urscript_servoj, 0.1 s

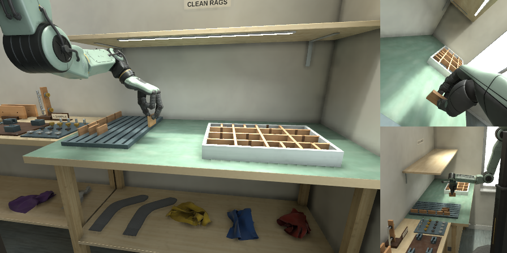R joints -65 8 87 -42 -98 89, 395 334 115, 6 -7 -100, 86 -50 8, 4, tips 20 43 148, 31 66 150, 8 66 149, -14 46 70. Torso joints 824. Base. Camera 255 -464 295, 35 89 -28, 93 -37 -2
servoj([-1.1290, 0.1376, 1.5214, -0.7339, -1.7184, 1.5614])
rq_move(246)
set_thumb([0.020, 0.043, 0.148])
set_index([0.031, 0.066, 0.150])
set_middle([0.008, 0.066, 0.149])
set_ring([-0.014, 0.046, 0.070])
set_torso([0.824])
set_base([0.000, 0.000, 0.0000])

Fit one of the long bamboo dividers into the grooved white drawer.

servoj([-0.9977, 0.1230, 1.5338, -0.7489, -1.6361, 1.4640])
rq_move(255)
set_thumb([0.022, 0.058, 0.143])
set_index([0.029, 0.059, 0.148])
set_middle([0.007, 0.060, 0.147])
set_ring([-0.014, 0.046, 0.071])
set_base([0.000, 0.000, -0.0003])
